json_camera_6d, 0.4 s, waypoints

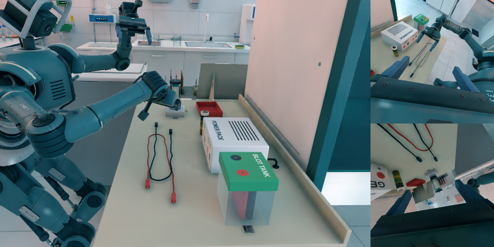R -87 -73 992, 1 18 98, -96 -26 6, 110. L -202 -340 1123, 24 81 -54, -92 2 -39, 110. Base. Camera 1344, 4 -92 -39
{"right": {"position": [-0.087, -0.073, 0.992], "rotation": [-0.268, 0.948, -0.171, -0.963, -0.262, 0.057], "gripper": 0.110}, "left": {"position": [-0.202, -0.340, 1.123], "rotation": [0.302, -0.592, -0.747, -0.922, 0.017, -0.386], "gripper": 0.110}, "base": [0.000, 0.000, 0.000]}

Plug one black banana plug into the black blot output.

{"right": {"position": [-0.081, -0.063, 1.012], "rotation": [-0.209, 0.941, -0.266, -0.978, -0.208, 0.035], "gripper": 0.066}, "left": {"position": [-0.202, -0.340, 1.123], "rotation": [0.301, -0.592, -0.747, -0.923, 0.017, -0.386], "gripper": 0.110}, "base": [0.000, 0.000, 0.000]}
